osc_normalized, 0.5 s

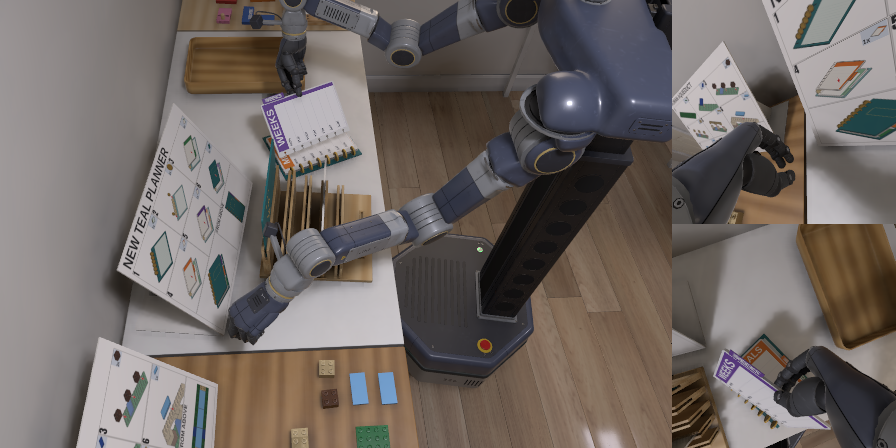R 571 -153 156, -43 62 -66, 51 -44 -74, 0, tips 15 40 125, 23 54 125, 7 53 125, -10 42 56, -22 42 51. L 567 468 96, 5 3 -100, -80 -60 -6, 8, tips 15 -36 125, 23 -58 126, 6 -58 125, -10 -40 66, -22 -39 59. Base. Camera 393 879 1075, 3 -57 -82, -99 -11 4

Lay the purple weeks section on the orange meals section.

[-0.041, -0.123, -0.167, 0.042, 0.251, -0.188, 1.00, 0.000, 0.000, 0.000, 0.000, 0.000, 0.000, 0.000, 0.000, 0.000, 0.000, 0.000, 0.000, 0.000, 0.000, 0.000, 0.000, 0.000, 0.000, 0.000, 0.000, 0.000, 0.84, 0.000, 0.000, 0.000, 0.000, 0.000, 0.000, 0.000, 0.000, 0.000, 0.000, 0.000, 0.000, 0.000, 0.000, 0.000, 0.000, 0.000, 0.000]
